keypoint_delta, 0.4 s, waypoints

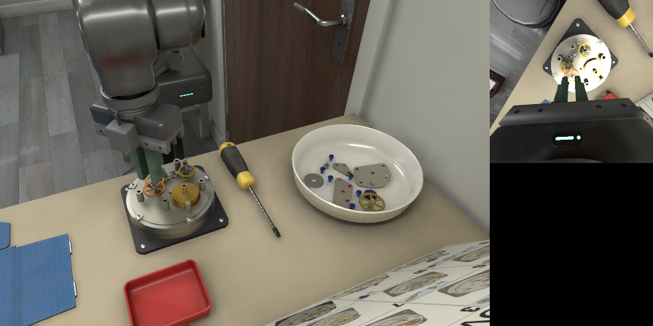R -140 404 405, 0 100 0, 93 0 -37, 12. Camera 485, 0 69 73, 100 -1 0

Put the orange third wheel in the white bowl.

R502500500500501499500501499
